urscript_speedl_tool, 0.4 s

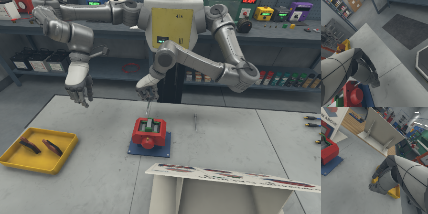R -277 417 462, 0 100 0, -15 0 -99, 8, tips 16 33 135, 16 68 136, 7 47 80, -11 43 71. L -42 484 548, 19 98 -6, 98 -19 -9, 0, tips 18 -40 121, 19 -62 122, 7 -48 68, -11 -46 60. Camera 1463, 1 69 72, 100 -1 0

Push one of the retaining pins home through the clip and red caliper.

speedl(in_tool([0.001, 0.000, 0.000, 0.00, 0.00, 0.00]), a=5) # right
rq_move(235) # right
set_thumb([0.000, 0.000, 0.000]) # right
set_index([0.000, 0.000, 0.000]) # right
set_middle([0.000, 0.000, 0.000]) # right
set_ring([0.000, 0.000, 0.000]) # right
speedl(in_tool([-0.035, -0.001, -0.003, -0.02, 0.00, 0.00]), a=5) # left
rq_move(255) # left
set_thumb([0.000, 0.000, 0.000]) # left
set_index([0.000, 0.000, 0.000]) # left
set_middle([0.000, 0.000, 0.000]) # left
set_ring([0.000, 0.000, 0.000]) # left
